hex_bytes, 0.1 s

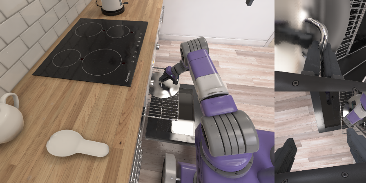R 414 215 524, 0 100 0, -98 0 18, 94. L 139 779 703, -59 79 18, -76 -61 20, 10. Camera 1426, -3 79 61, 100 4 0

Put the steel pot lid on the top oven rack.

80080080080080080000082180A8AA80081F7DAFFF
